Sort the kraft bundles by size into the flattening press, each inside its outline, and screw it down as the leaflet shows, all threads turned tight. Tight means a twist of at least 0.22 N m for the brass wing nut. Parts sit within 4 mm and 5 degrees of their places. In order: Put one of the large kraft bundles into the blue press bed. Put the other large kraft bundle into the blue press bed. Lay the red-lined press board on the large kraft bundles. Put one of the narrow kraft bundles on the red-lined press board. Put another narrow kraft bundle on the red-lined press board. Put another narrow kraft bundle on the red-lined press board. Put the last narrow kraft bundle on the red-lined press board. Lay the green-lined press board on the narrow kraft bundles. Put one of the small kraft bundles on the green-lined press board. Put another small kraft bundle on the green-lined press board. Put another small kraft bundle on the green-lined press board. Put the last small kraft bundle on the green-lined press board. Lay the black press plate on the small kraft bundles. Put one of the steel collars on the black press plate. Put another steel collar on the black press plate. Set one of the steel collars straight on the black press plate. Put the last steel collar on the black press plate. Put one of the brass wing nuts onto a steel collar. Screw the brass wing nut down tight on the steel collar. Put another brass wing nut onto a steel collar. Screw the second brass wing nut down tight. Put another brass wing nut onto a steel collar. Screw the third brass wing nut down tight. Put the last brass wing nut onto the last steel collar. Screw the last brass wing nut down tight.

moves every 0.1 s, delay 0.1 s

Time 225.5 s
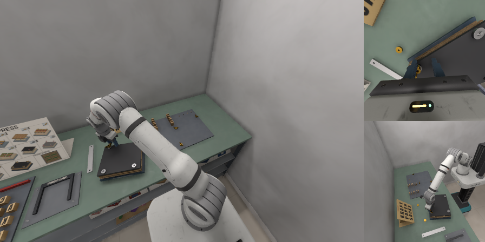C546 R388676368500600500596500472039e452563326

R504500481500495500500
R497499478500495500500
R493499478500495500500
R488500486500495500500
R483500495500495500500
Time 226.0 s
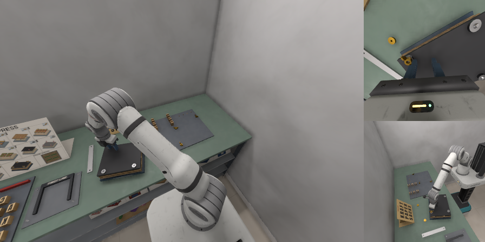C546 R390676359500600500598500480038e452559321

R482500503500495500500
R483500507500495500500
R488500513500495500500
R494501520500495500500
R501501524500495500500
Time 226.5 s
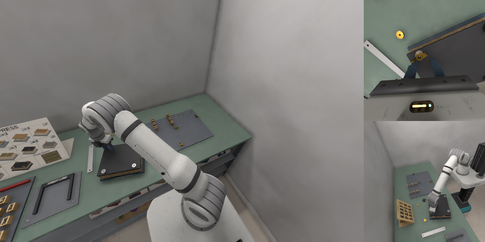C546 R382676361500600500599500488038e449564322

R505501524500495501500
R510500518500495500500
R515499510500495500500
R518499502500495500500
R518500497500496500500
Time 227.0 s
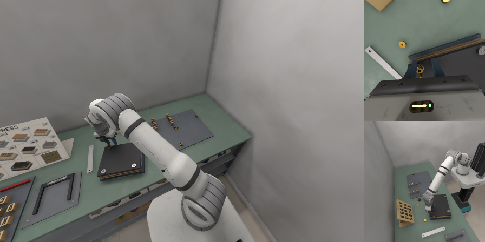C546 R386676370500600500600500498039e450566327

R515500490500496500500
R509500482500495500500
R503500477500495500500
R499500477500495499500
R492499483500495499500
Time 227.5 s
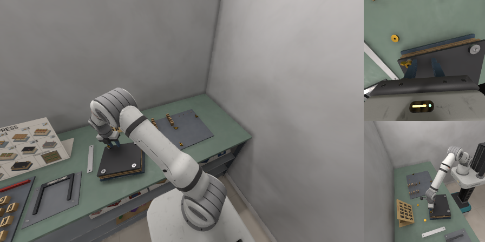C546 R391677364500600500600500505038e453561324

R486500490500494500500
R482500497500494500500
R482501501500495500500
R484500510500495500500
R489500519500495500500
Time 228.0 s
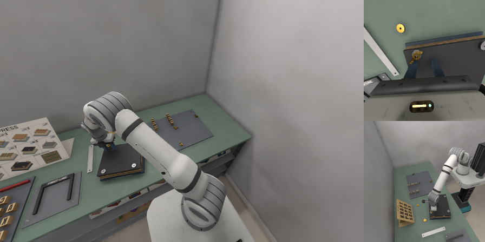C546 R385676360500600500599499515038e449563322

R495500525
R500500525
R507500519
R512500511
R511499505
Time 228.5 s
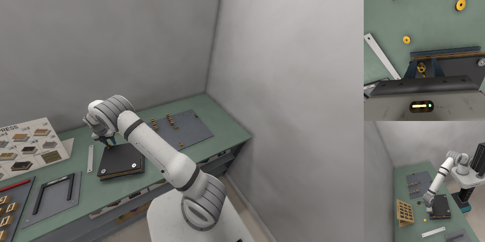C546 R383677370500600500598499519038e449568327

R505499501
R496500497500500500500
R489500492
R487500484
R490500480
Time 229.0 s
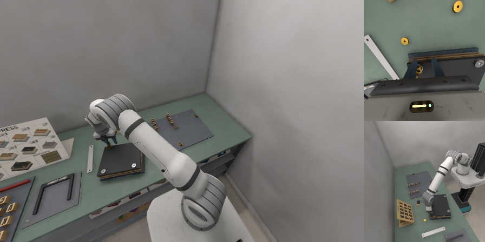C546 R382677369500600500598500519038e448568326

R496499485
hold
R500500499
R500500500500500500462
hold
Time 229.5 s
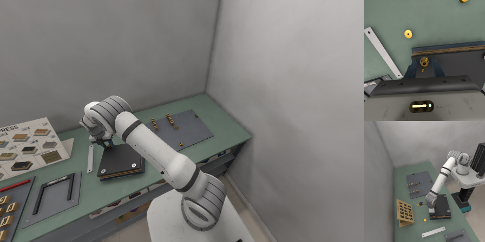C546 R381677364500600500598500519038e448567324

hold
hold
hold
hold
hold
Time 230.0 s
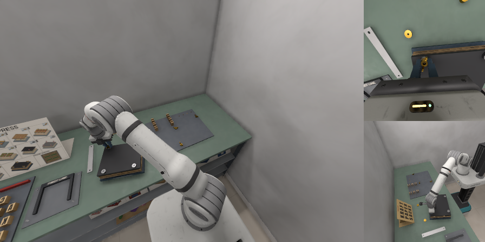C546 R381677364500600500598500519016e448567324

hold
R499500500500518500506
R499500500500536500500
R499500500500546500500
R499500500500547500500
R500499500500548500500
